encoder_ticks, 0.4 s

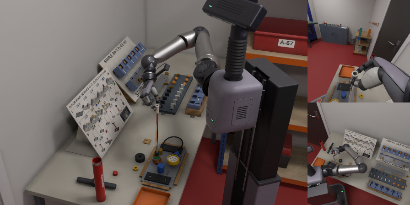R joints 57 114 118 136 -34 -51 -19, 287 -179 316, -34 51 -79, 82 57 1, 6, tips 14 25 104, 13 51 106, 6 38 54, -8 35 48. Torso joints 827. Base. Camera 662 1024 1126, -25 -81 -53, -96 29 0
2697,3347,3388,3601,1656,1465,1831,6,14,25,104,13,51,106,6,38,54,-8,35,48,827,0,0,2048

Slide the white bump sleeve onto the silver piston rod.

2669,3349,3391,3601,1662,1482,1808,0,13,32,102,14,45,103,6,37,54,-8,35,49,827,0,0,2048
